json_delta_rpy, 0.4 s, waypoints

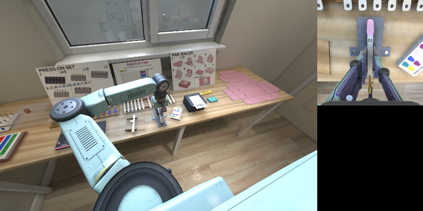R 619 -184 45, 0 0 -100, -9 -100 0, 14. Base. Camera 230 -28 589, 63 -24 -74, -35 -94 0

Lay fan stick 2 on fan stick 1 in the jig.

{"arm": {"position": {"x": 12.6, "y": -4.4, "z": 48.9}, "rotation": {"roll": 0.0, "pitch": -0.1, "yaw": 0.0}}}
